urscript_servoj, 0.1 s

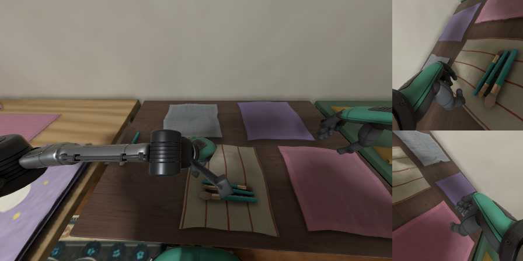R joints -32 73 61 130 84 -70 6, 446 -369 902, 0 -1 -100, 94 35 0, 35, tips 15 22 124, 21 72 125, 4 72 125, -12 73 122, -28 75 109. L joints 81 40 -79 136 41 -81 59, 410 -20 821, 2 4 -100, -84 55 0, 14, tips 18 -26 106, 17 -68 108, 6 -44 74, -10 -40 66, -21 -39 59. Torso joints 153. Base. Head 3 32. Camera 209 -19 1194, 68 6 -73, 5 -100 -3
servoj([-0.5664, 1.2757, 1.0598, 2.2715, 1.4663, -1.2268, 0.0981]) # right
rq_move(161) # right
set_thumb([0.015, 0.022, 0.124]) # right
set_index([0.021, 0.072, 0.125]) # right
set_middle([0.004, 0.072, 0.125]) # right
set_ring([-0.012, 0.073, 0.122]) # right
set_little([-0.028, 0.075, 0.109]) # right
servoj([1.4100, 0.7047, -1.3850, 2.3806, 0.7096, -1.4165, 1.0274]) # left
rq_move(217) # left
set_thumb([0.018, -0.026, 0.106]) # left
set_index([0.017, -0.068, 0.108]) # left
set_middle([0.006, -0.044, 0.074]) # left
set_ring([-0.010, -0.040, 0.066]) # left
set_little([-0.021, -0.039, 0.059]) # left
set_torso([0.153])
set_base([0.000, 0.000, 0.0000])
set_head([0.0518, 0.5575])

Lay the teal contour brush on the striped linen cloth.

servoj([-0.5662, 1.2760, 1.0603, 2.2719, 1.4663, -1.2279, 0.0978]) # right
rq_move(160) # right
set_index([0.021, 0.073, 0.125]) # right
set_little([-0.027, 0.075, 0.109]) # right
servoj([1.4244, 0.8782, -1.3652, 2.3781, 0.8406, -1.2113, 0.7911]) # left
rq_move(216) # left
set_thumb([0.018, -0.026, 0.107]) # left
set_index([0.018, -0.067, 0.108]) # left
set_middle([0.006, -0.044, 0.073]) # left
set_ring([-0.010, -0.041, 0.066]) # left
set_base([0.000, 0.000, -0.0001])
